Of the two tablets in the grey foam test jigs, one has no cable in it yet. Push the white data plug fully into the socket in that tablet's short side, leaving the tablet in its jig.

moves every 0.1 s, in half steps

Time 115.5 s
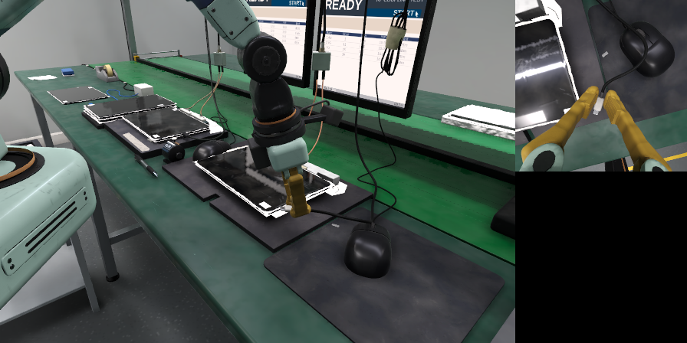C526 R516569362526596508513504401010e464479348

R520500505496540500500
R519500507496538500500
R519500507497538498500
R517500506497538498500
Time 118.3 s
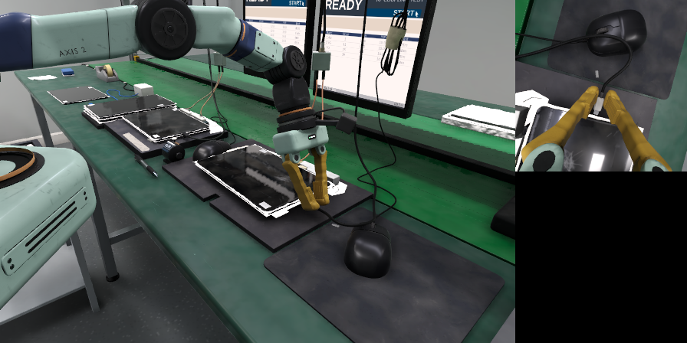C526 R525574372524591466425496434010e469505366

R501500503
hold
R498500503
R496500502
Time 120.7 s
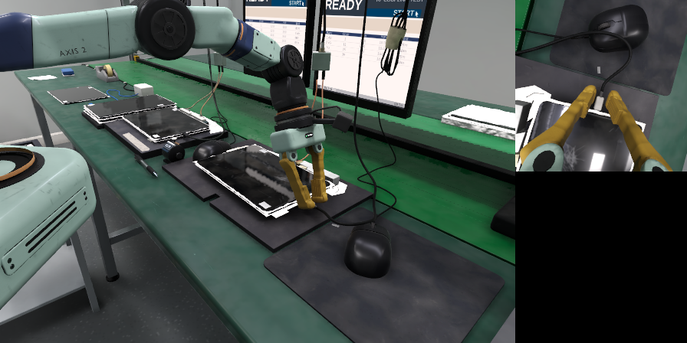C526 R524574373524591466425496435018e469505367

R502506497510504506500
R503512495521508512500
R504516493527510514500
R504514493525508513500
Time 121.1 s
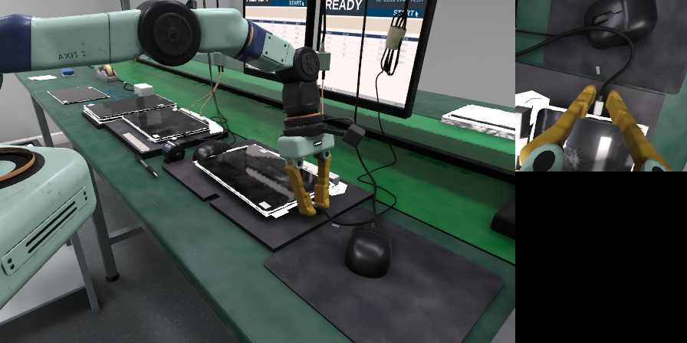C526 R524577372515597479421499439018e471506363

R504506498516506508500
hold
R500500500
hold
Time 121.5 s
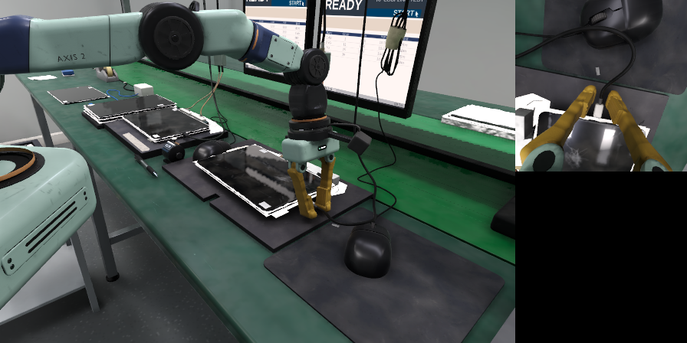C526 R525577372513598484420500440018e473507360

hold
R498502499
R498502499500500500492
hold
hold
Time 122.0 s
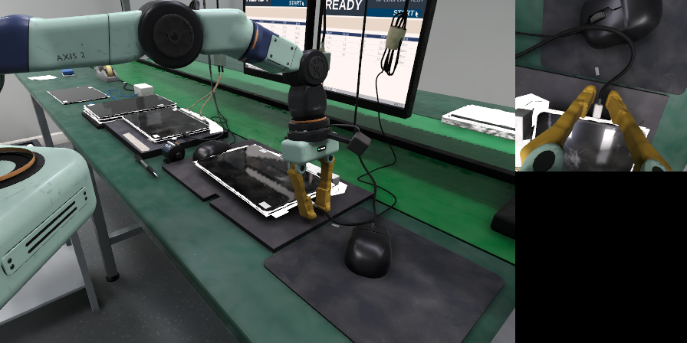C526 R525577372513598484420500440017e473506360

R500504500
R500506500500500500491
R500506500
hold
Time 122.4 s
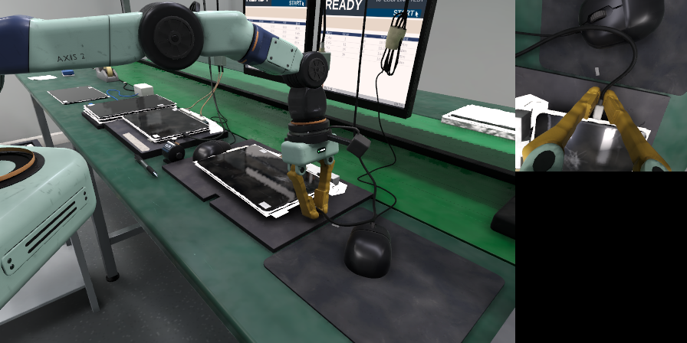C526 R525578372513598484420500440005e473507360

hold
hold
R499504502
R499508502
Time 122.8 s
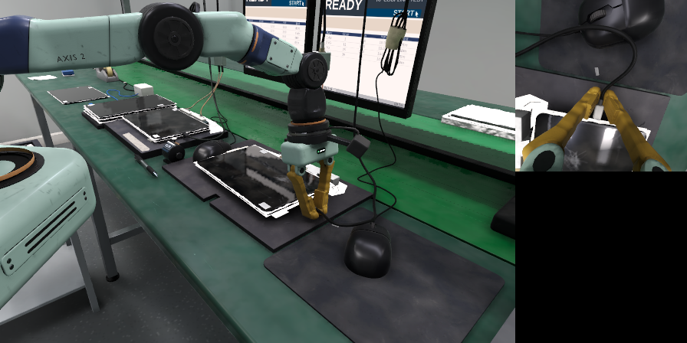C526 R524578372513598483420500440005e473507360

R498510503498500499500
R497514505495498497500
R497514505490498494500
R496512507483500490500
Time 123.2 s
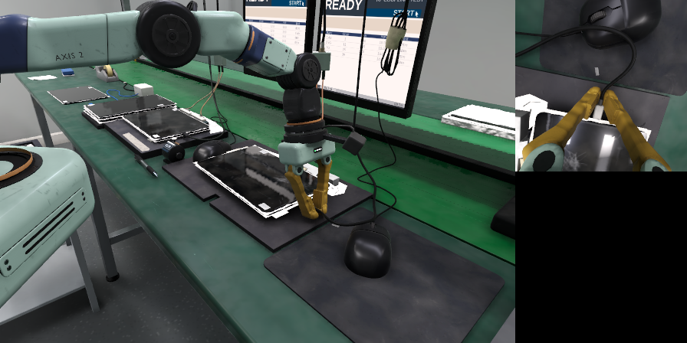C526 R524578372517596479420501440005e472507362

R493512508480500486500
R493512508480500486500
R493512508479500488500
R492512509479500488500
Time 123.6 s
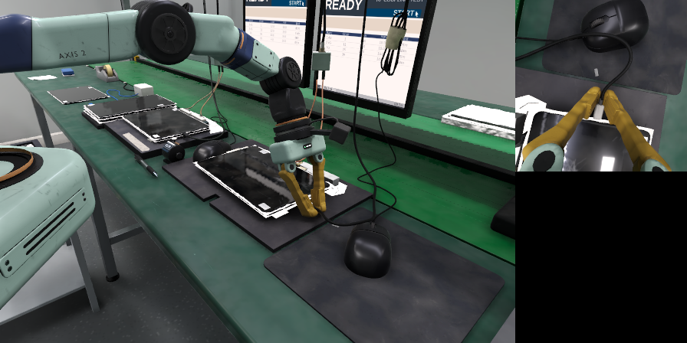C526 R524578372528589464420501440005e469506367

R491512511481498489500
R491512511483498490500
R491512511488500493500
hold
